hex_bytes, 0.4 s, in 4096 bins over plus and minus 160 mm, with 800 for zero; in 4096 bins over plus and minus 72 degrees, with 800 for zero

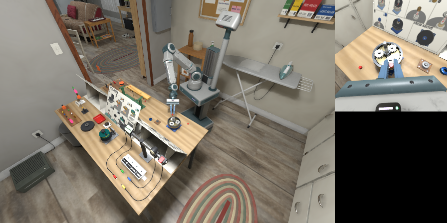R 36 886 837, -3 63 -78, -100 0 4, 13. Base. Camera 1811, -1 72 69, 100 1 0

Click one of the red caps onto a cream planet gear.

7F87F1801800800800FFB800800800
